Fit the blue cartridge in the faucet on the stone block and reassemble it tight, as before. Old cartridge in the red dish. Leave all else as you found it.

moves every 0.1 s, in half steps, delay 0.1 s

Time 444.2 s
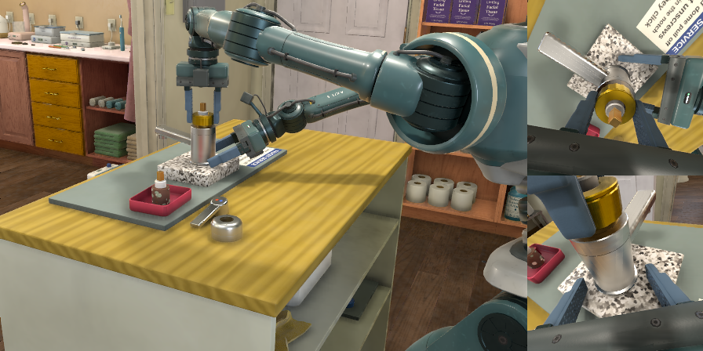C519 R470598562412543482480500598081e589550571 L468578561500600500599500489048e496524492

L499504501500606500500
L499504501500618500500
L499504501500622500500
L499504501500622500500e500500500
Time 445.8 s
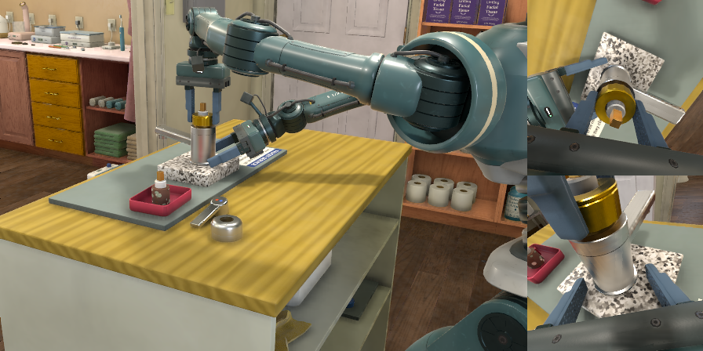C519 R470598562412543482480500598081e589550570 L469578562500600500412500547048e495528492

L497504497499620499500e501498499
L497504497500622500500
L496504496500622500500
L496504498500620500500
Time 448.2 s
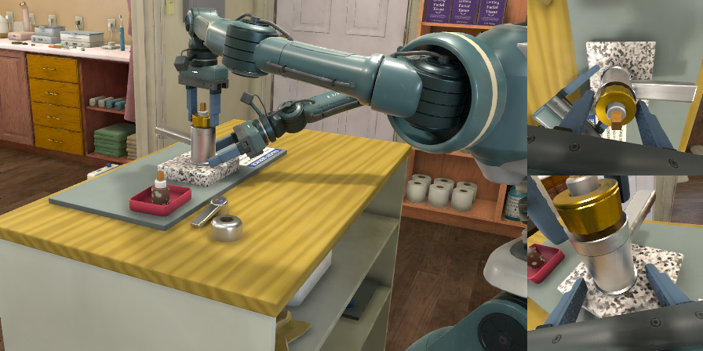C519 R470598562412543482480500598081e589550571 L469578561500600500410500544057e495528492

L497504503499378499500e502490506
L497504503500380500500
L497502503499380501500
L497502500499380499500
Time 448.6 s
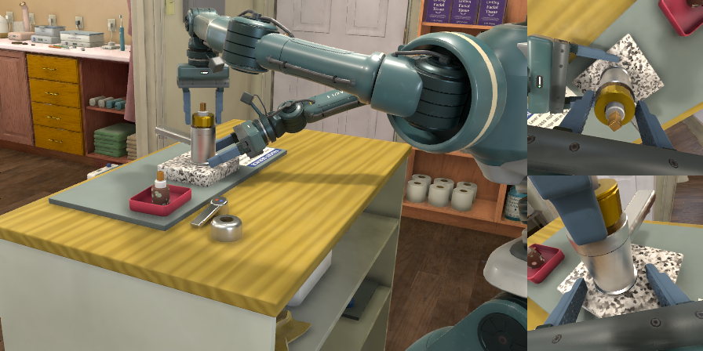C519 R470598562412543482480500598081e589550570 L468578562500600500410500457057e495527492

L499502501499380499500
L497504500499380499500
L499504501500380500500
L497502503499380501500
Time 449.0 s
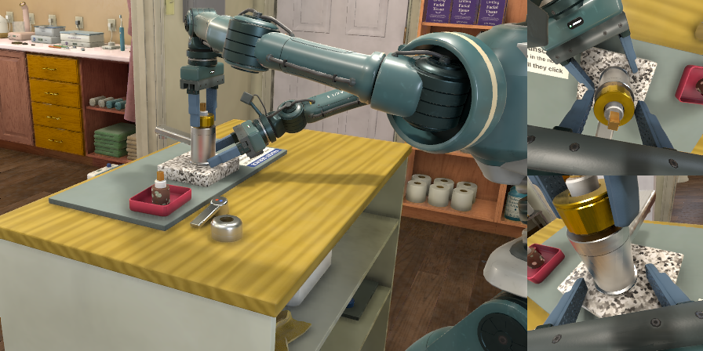C519 R470598562412543482480500598081e589550570 L468578561500600500477500403057e495526492

L497502503499380499500
L499502501499380499500
L497502500499380499500
L499502501500380500500e501488499
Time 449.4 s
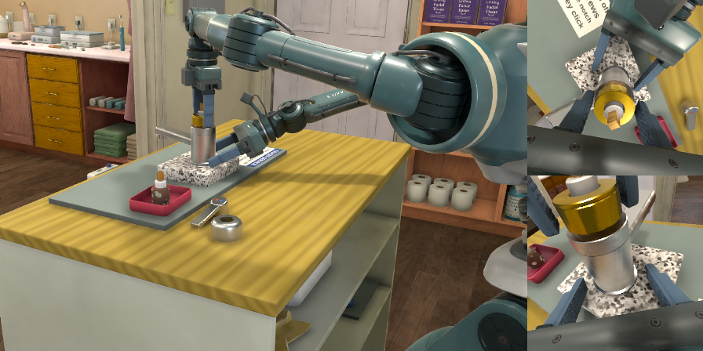C519 R470598562412543482480500598081e589550570 L468578561501600500562499421057e495526492

L497504503500380500500
L499504501499384499500
L499504501499406499500
L499502501499438499488
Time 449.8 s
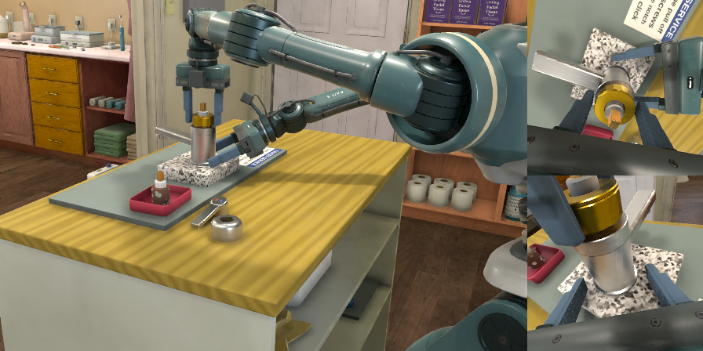C519 R470598562412543482480500598081e589550571 L469578562500600500600500491057e496524492

L496502501500488500500
L496504501500536500500
L499504501500580500500
L499504501500606500500
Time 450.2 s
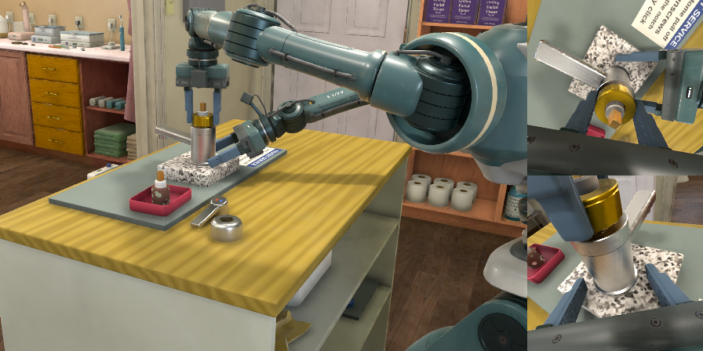C519 R470598562412543482480500598081e589550571 L468578562500600500596500472049e496524493

L499504501500618500500
L499504501500622500500
L499504501501622499500
L500504500501622499500
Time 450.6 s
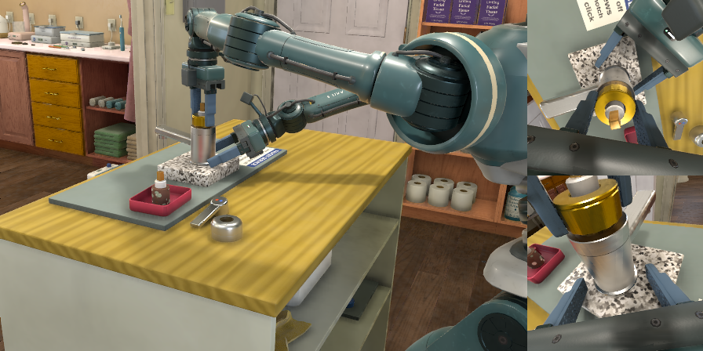C519 R470598562412543482480500598081e589550571 L468578562500600499540499408049e496526493

L500504500501622499500
L500504500501620499500
L500504500501620499500
L499504499501622499500e498500494
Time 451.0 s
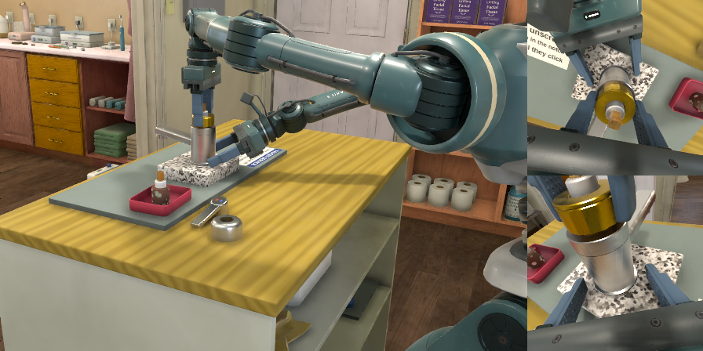C519 R470598562412543482480500598081e589550571 L468578562500600499453499412049e495527493

L499504499501622499500
L499504499501620499500
L499504499501620499500
L499504499500620497500
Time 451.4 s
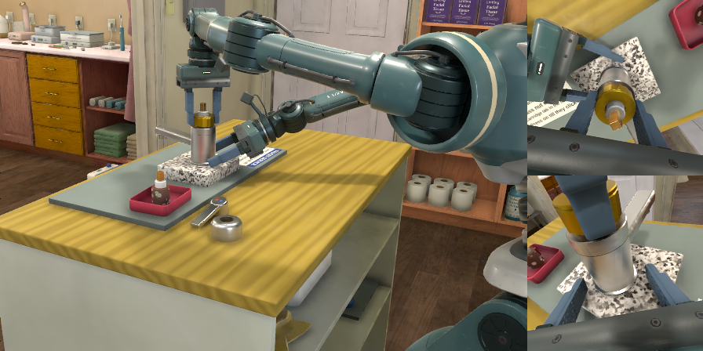C519 R470598562412543482480500598081e589550570 L468578562499600499402499482049e495527493

L499504499500620497500
L499504499500620497500
L497504497500620497500
L497504497500622497500
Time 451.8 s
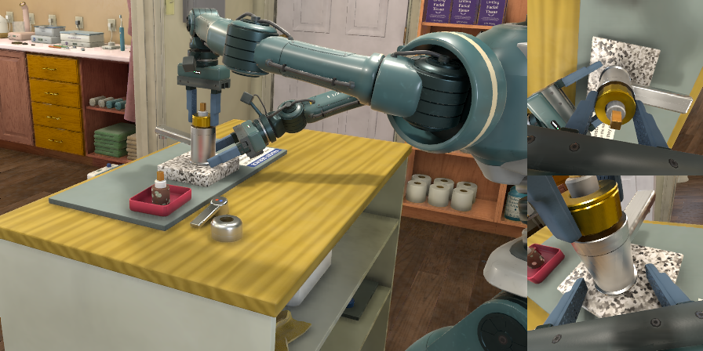C519 R470598562412543482480500598081e589550570 L468578562499600500424500565049e495529492

L497504497500622497500
L497504497500620497500
L496504498500620497500
L496504498499620499500
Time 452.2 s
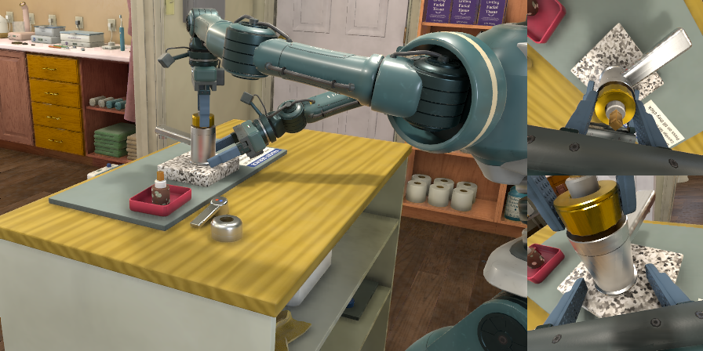C519 R470598562412543482480500598081e589550570 L469578562500600500504500600049e495530492

L496504498499620499500e501498501
L496504498499616499500
L497504500500592500500
L497504500500564500500
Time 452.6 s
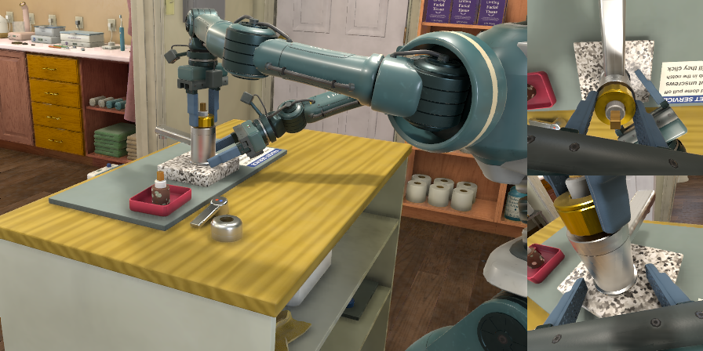C519 R470598562412543482480500598081e589550570 L469579562500600500575500566049e495530492

L497504500500534500500
L497504500500512500500
hold
hold
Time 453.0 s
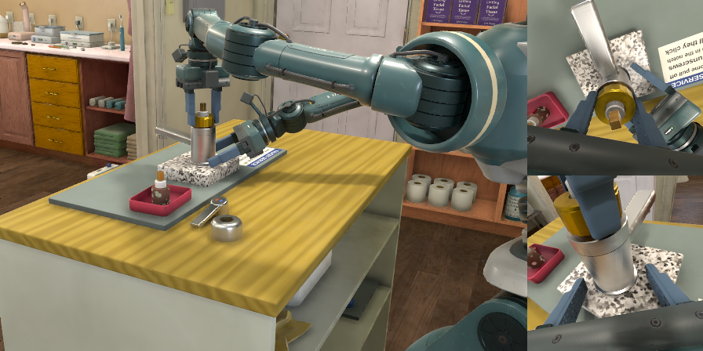C519 R470598562412543482480500598081e589550570 L468579562500600500585500553049e495530492

L497504500499478499510
L497504500499450499508
L497504500500418500500
L497502503500394500500
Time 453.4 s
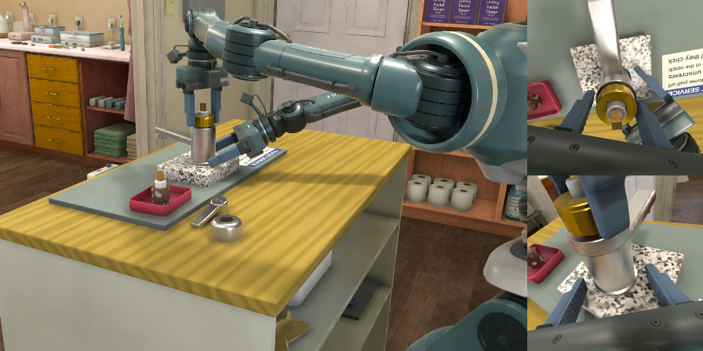C519 R470598562412543482480500598081e589550570 L468579561500600500561500579057e495530492

L497502503500382500500
L499502501499380499500
L499502501499380499500e503488500
L499502501499380499500
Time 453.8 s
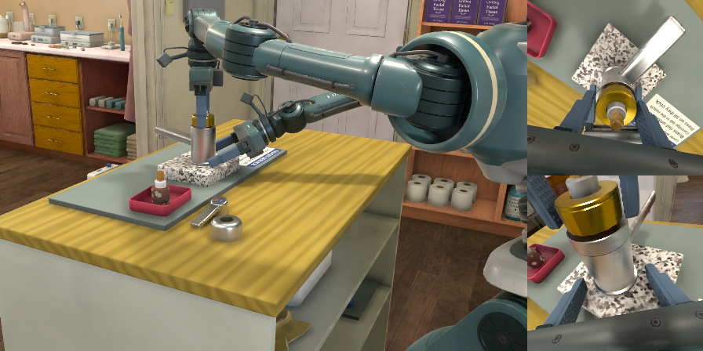C519 R470598562412543482480500598081e589550570 L468579562501600500478500598057e495529492

L497502503500380500500
L496504501499380501500
L497504500497378500500
L499502501499378499500
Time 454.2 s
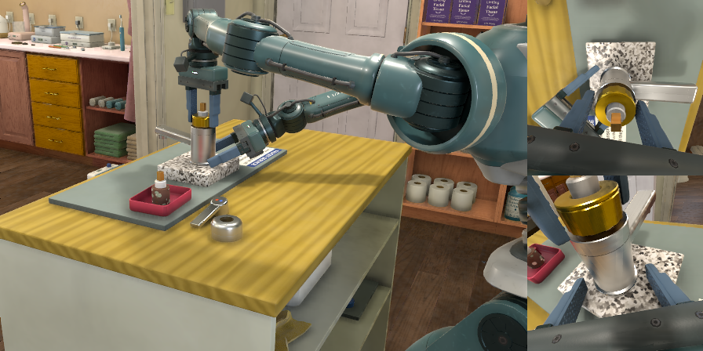C519 R470598562412543482480500598081e589550571 L468579561500600499410501543057e495528492

L497502503500380500500
L497502503500380500500
L499504501500380500500
L499504501499380499500
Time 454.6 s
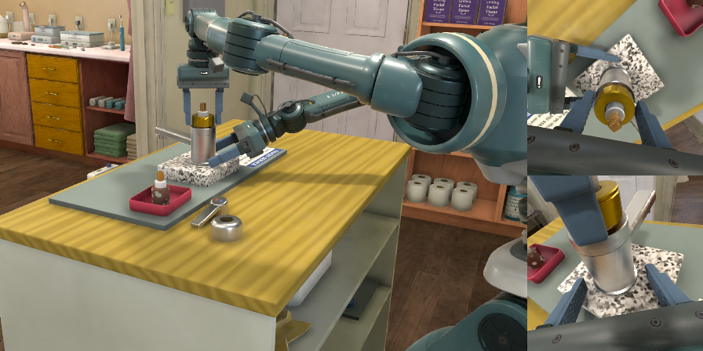C519 R470598562412543482480500598081e589550571 L468579562500600500410500457057e495527492

L497504500499380499500
L497502500499380499500
L499502501499380499500
L497504503497380500500e504492504
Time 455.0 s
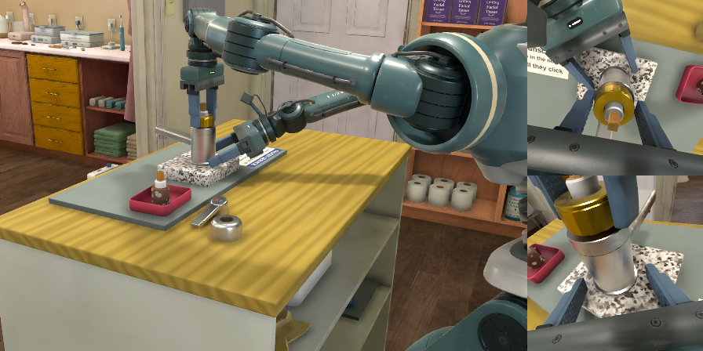C519 R470598562412543482480500598081e589550571 L468579561501600500477500403057e495527492

L497504503499380501500
L499502501500380500500
L497502500500380500500
L497502500499380499500
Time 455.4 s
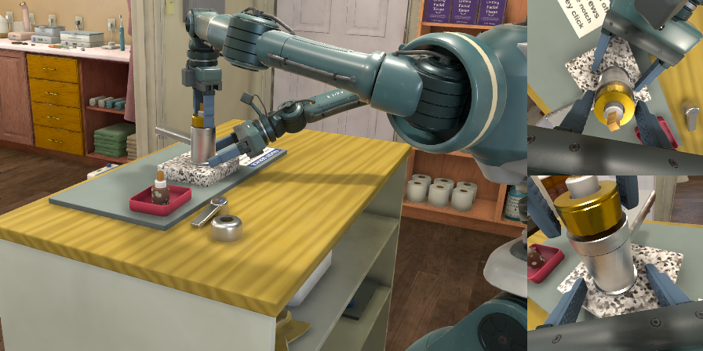C519 R470598562412543482480500598081e589550571 L468579561500600500562500421057e495526492

L499504501499380499500
L497504503499384499497
L497502503499406499500e504492504
L499502501500434500497
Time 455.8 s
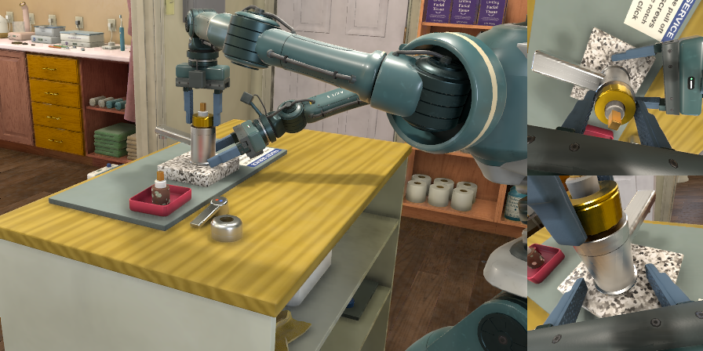C519 R470598562412543482480500598081e589550571 L468579562501600500600499491054e496525493

L497502500500466500500
L497504500500490500497
hold
hold
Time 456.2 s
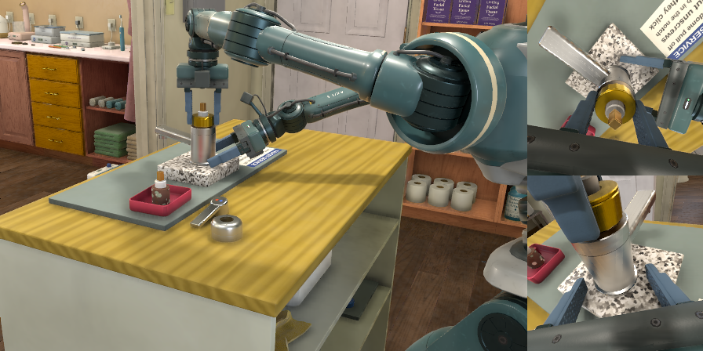C519 R470598562412543482480500598081e589550571 L468579561500600500600500506049e496524492

L497504503499522499497
L497504503500548500500
L499504501500580500496
L499504501500606500508
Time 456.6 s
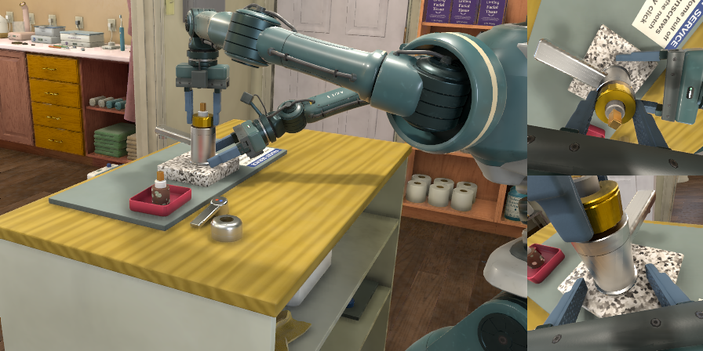C519 R470598562412543482480500598081e589550571 L468579561500600500596500473048e496525492

L499504501500616500500
L499504501500618500500
L499504501501620499500
L500504500501620499500
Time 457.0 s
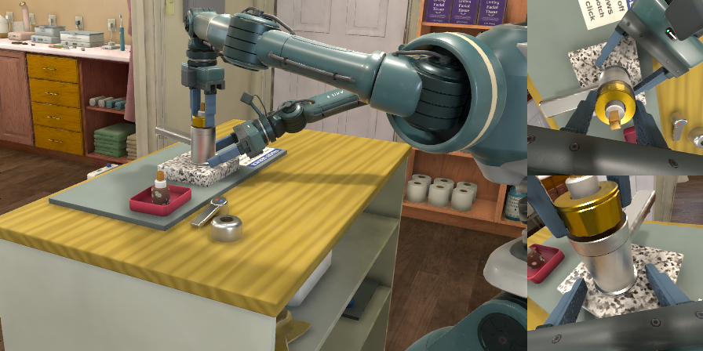C519 R470598562412543482480500598081e589550571 L468579562500600500541499409048e495526493

L500504500500618500500
L500504500500618500500
L500504500501620499500
L500504500501620499500e499498496
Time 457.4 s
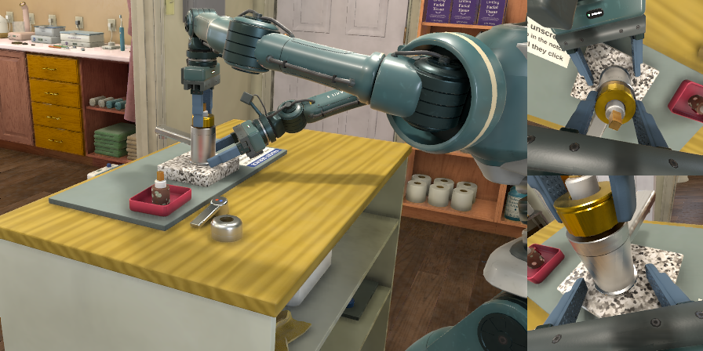C519 R470598562412543482480500598081e589550571 L468579562500600499457499410049e495527493

L497502500500500500500
L496502501
hold
hold
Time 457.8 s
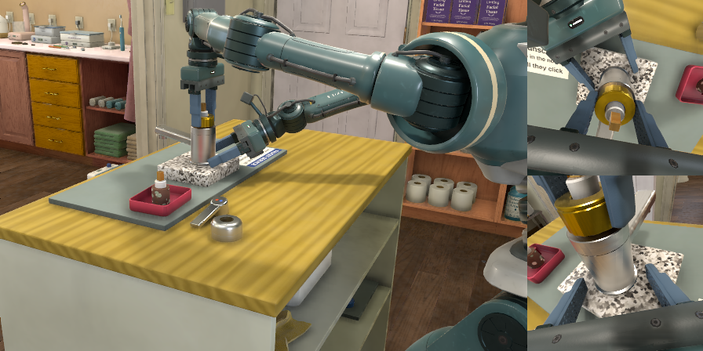C519 R470598562412543482480500598081e589550570 L468579562501600499457500410048e495526493

hold
L496502501500502500492
L496502501500510500500
L496502501500518500500
L496502501500524500500
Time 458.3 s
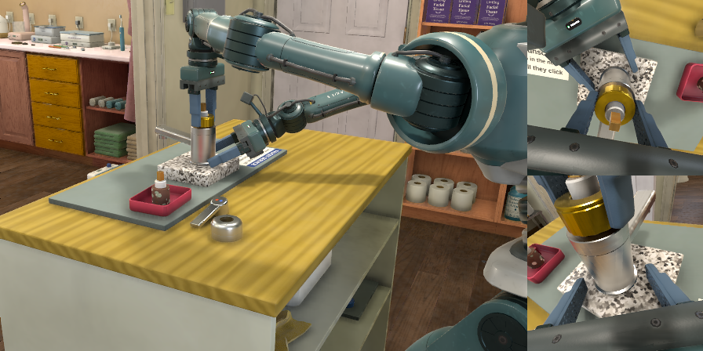C519 R470598562412543482480500598081e589550570 L468579562500600499451500413048e495527493

L496502501500524500500
L496502501500524500500
L496502501500526500500
L496502501500528500500
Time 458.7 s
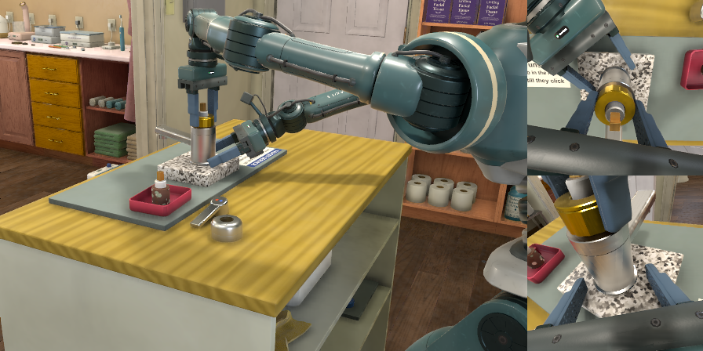C519 R470598562412543482480500598081e589550570 L468579562500600499437500423048e495527493

L497504500500500500500
hold
hold
hold
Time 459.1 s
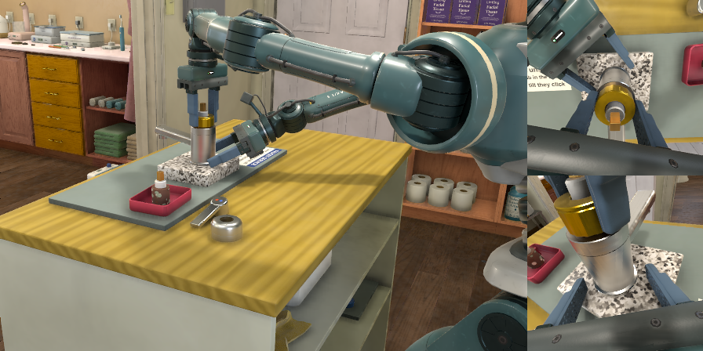C519 R470598562412543482480500598081e589550570 L468579562500600499435500424048e495527493

hold
L497504503500496500515
hold
L499502501
hold
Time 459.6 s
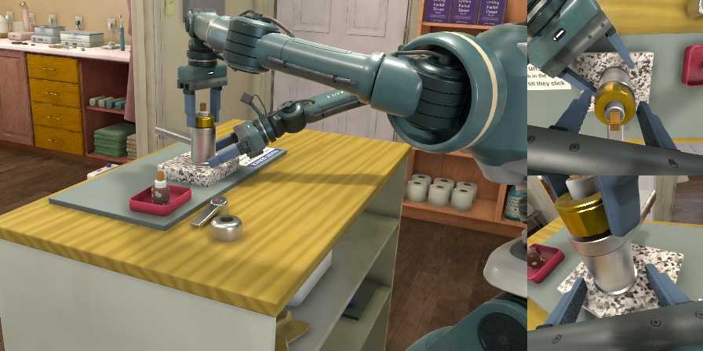C519 R470598562412543482480500598081e589550570 L468579562500600499437500423063e495527493

hold
L497500503
L497494503
L499484501
L497472500
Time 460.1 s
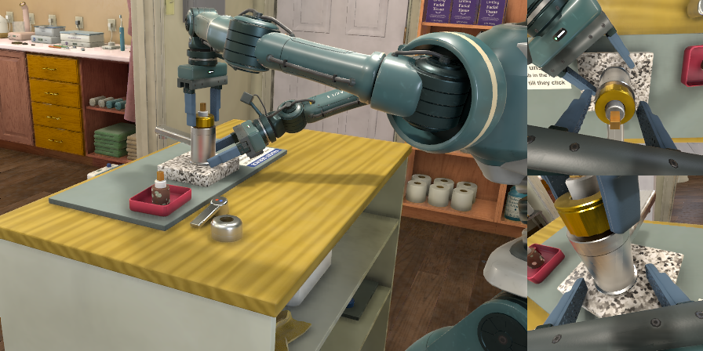C519 R470598562412543482480500598081e589550570 L468577562500600499437500422063e496526493

L497462503
L499454501
L499456499499506499500
L500460492499516499504
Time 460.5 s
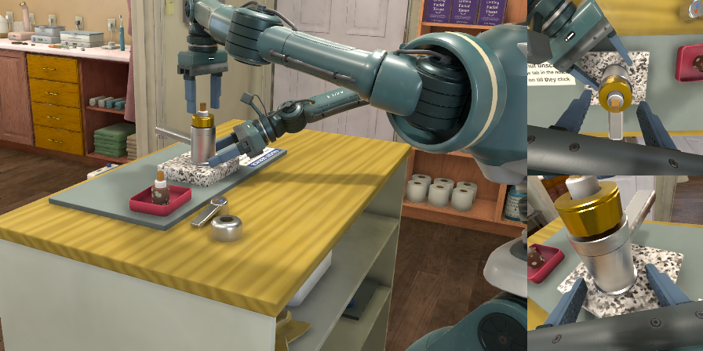C519 R470598562412543482480500598081e589550570 L469568562500600499436500423063e497522494

L502470482500534500500
L506480468500554500505
L508492455500572500500
L510498448500586500504
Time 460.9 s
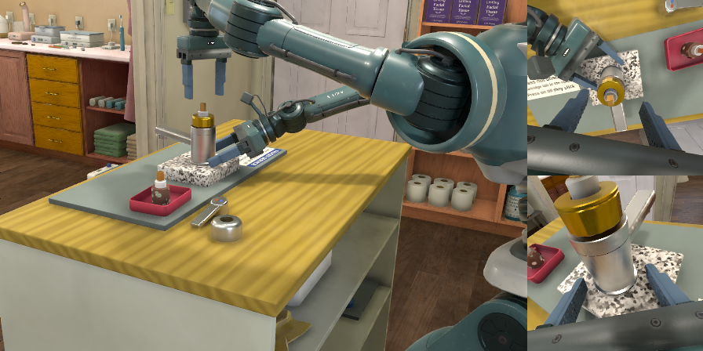C519 R470598562412543482480500598081e589550570 L470562556500600499416500446070e494520486

L512502444500592500500
L515504444500594500504
L515508441500594497500
L515512439499592499500e490510431
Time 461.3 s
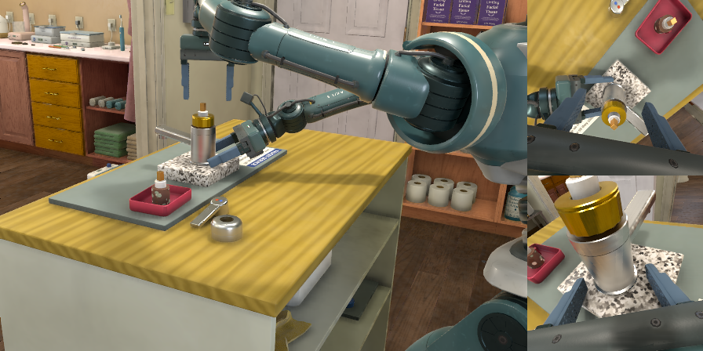C519 R470598562412543482480500598081e589550570 L473562544499600500401499512078e490522471

L517522432500590500500e493510423
L519532425500586500500
L520542418499580499500
L522550413499576499500
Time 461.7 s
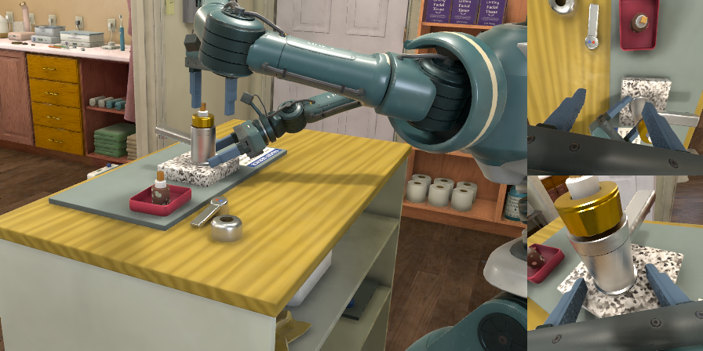C519 R470598562412543482480500598081e589550570 L478567528499600500429499570078e489526453

L522554411499576499500
L524554409499576499500
L524554409497576500500
L524554409497576500500
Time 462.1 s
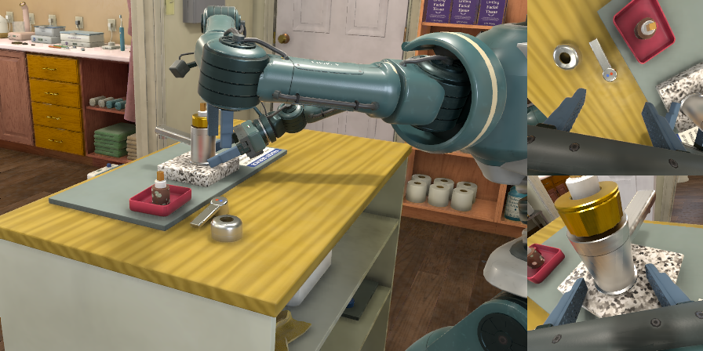C519 R470598562412543482480500598081e589550570 L483578508500600500478499598078e493534432

L521554415499572499500
L519556422499564499500
L515554439499552499500
L511550458499536499500
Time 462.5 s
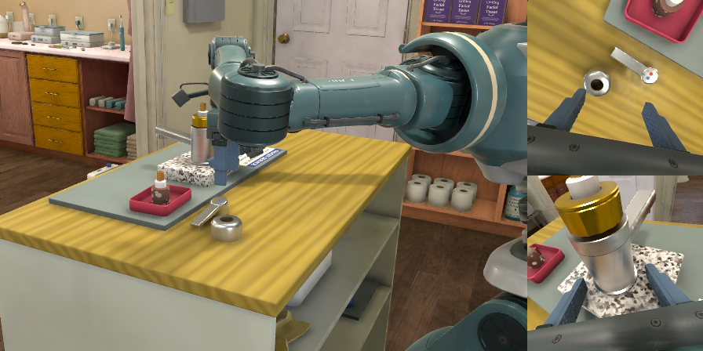C519 R470598562412543482480500598081e589550570 L488590490500600500528500596078e502539415

L504540478497520500500
L500528492
L499516499500502500500
hold
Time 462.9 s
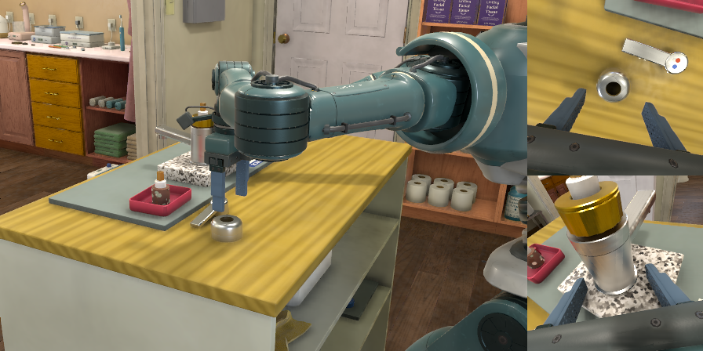C519 R470598562412543482480500598081e589550570 L489597486500600500541500591078e504540413

hold
L497502503
hold
hold
L497502503
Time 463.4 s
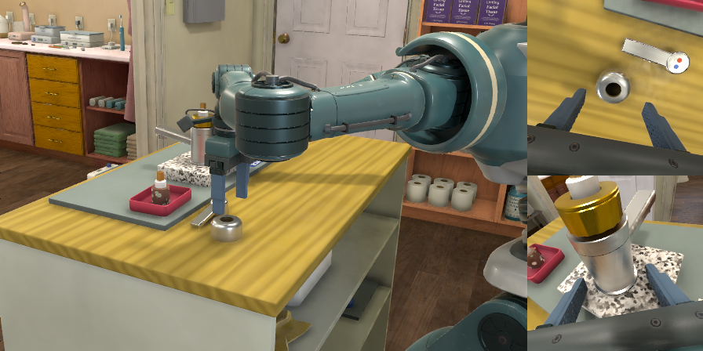C519 R470598562412543482480500598081e589550570 L489597486500600500541500591078e504540413

hold
hold
hold
L497510500
L494522500499500499495
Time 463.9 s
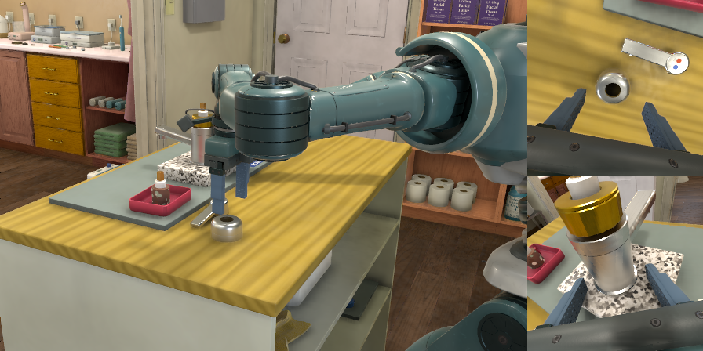C519 R470598562412543482480500598081e589550570 L489598486500600500541500591078e504540413

L492538497
L492550497
L495552497
L494544500
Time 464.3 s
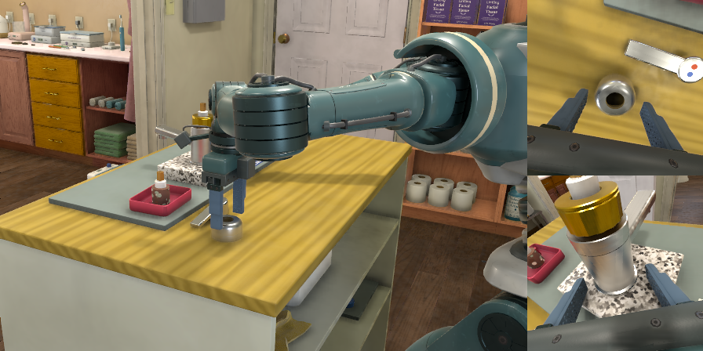C519 R470598562412543482480500598081e589550570 L488607485500600499541500591073e503540414

L497530500
L499518501
hold
hold
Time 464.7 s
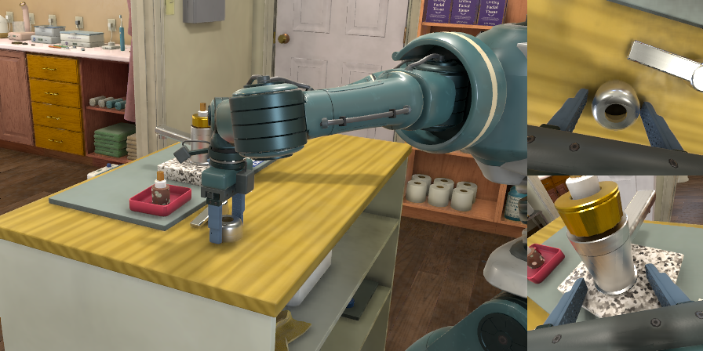C519 R470598562412543482480500598081e589550570 L488611485500600500541500591073e503541414

L499502501500500500460
L499502501500500500460
L497502500500500500460
L497502500500500500460
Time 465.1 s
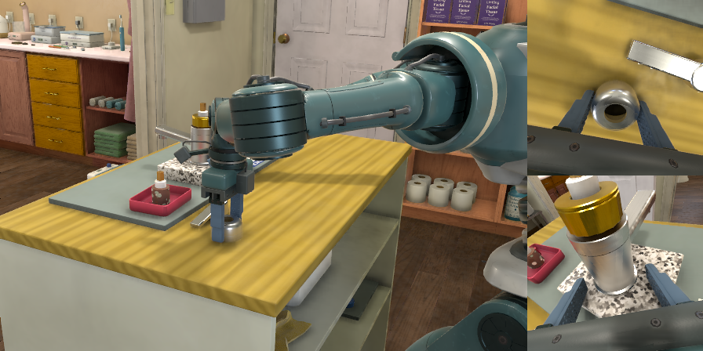C519 R470598562412543482480500598081e589550570 L488611485500600500541500591057e503541414

L499502501500500500490
L499502501500500500490
L499502501500500500490
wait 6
L497502500
hold
hold
hold
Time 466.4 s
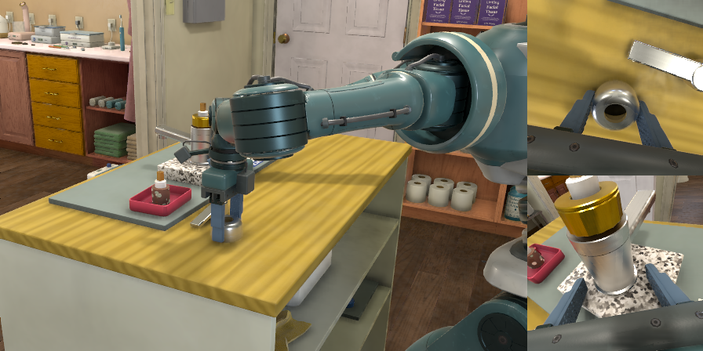C519 R470598562412543482480500598081e589550570 L488611485500600500541500591056e503541414

L499494501
L499482501
L497464505
L494450514
L490438531
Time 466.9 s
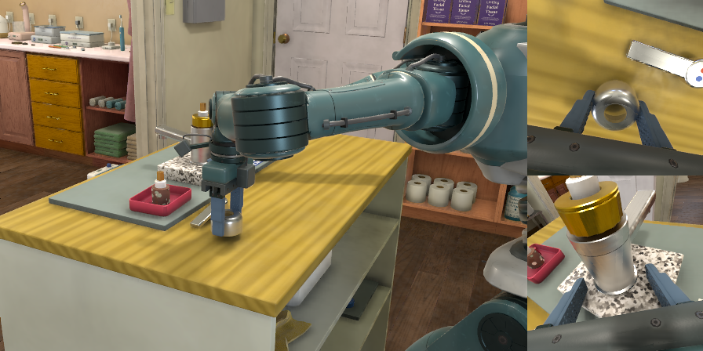C519 R470598562412543482480500598081e589550570 L488605486500600500541500591056e503540414

L486434550
L482434570
L477436582500500497500e459474577
L475436589e460464587
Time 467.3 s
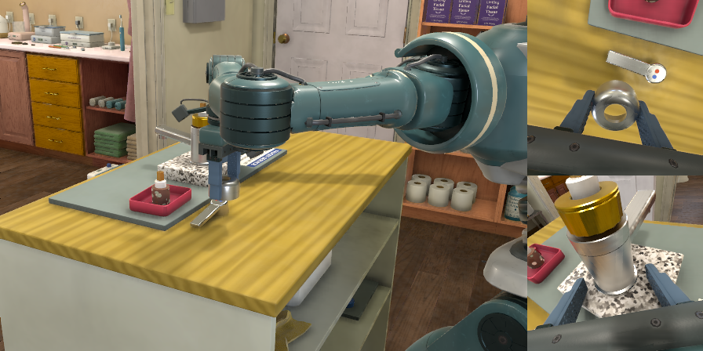C519 R470598562412543482480500598081e589550570 L485591497500600500541500591056e495537426

L474436591500502500500
L475438589
L475438589
L475440589
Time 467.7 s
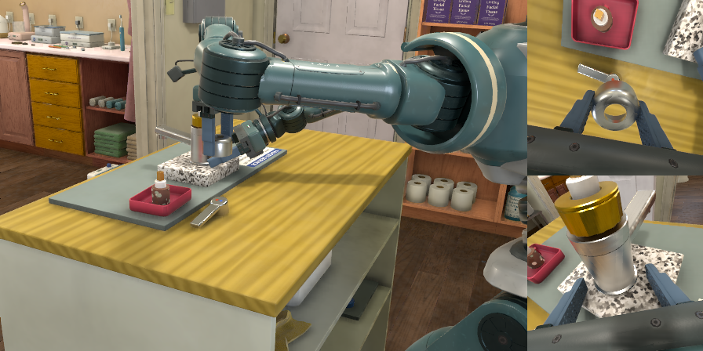C519 R470598562412543482480500598081e589550571 L480577517500600499542501591056e489529446

L474442591
L473450593
L473462596501502499500e508468600
L472478600
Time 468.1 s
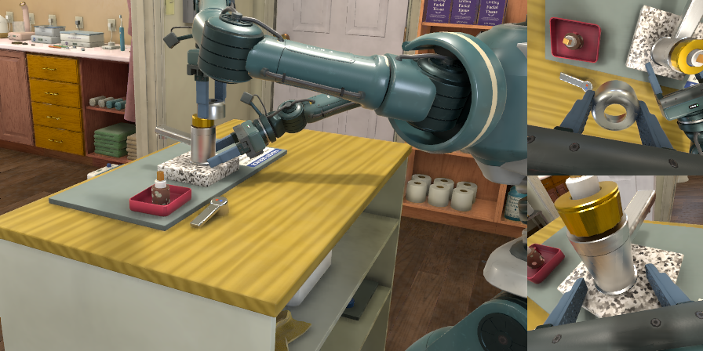C519 R470598562412543482480500598081e589550571 L475564536501600499542500591056e489523468

L469492600
L472508589
L476518572
L483530547
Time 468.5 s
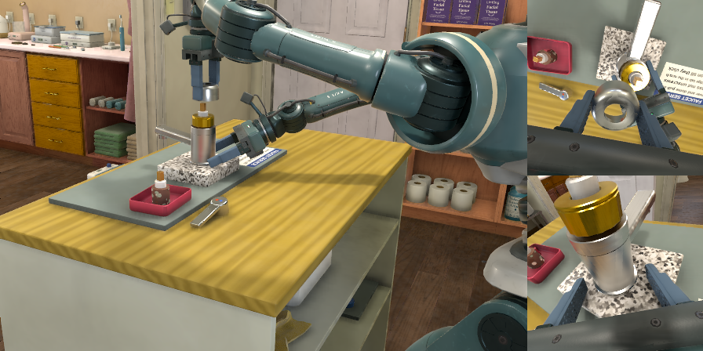C519 R470598562412543482480500598081e589550571 L470562556501600500542500591056e495522490

L489536526
L492538509
L494534502
L496526501
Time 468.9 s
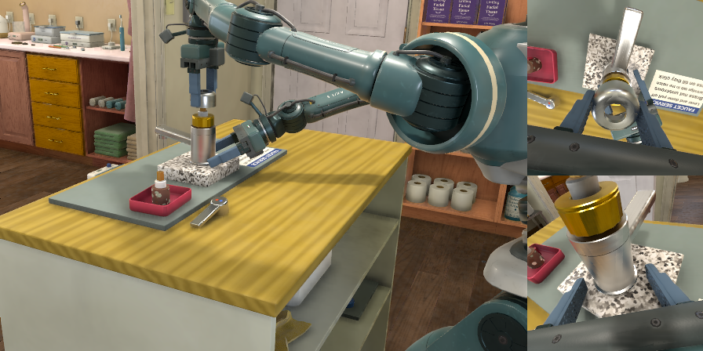C519 R470598562412543482480500598081e589550571 L469569561500600500542500591056e496525493

L497516500
L499508501
hold
hold
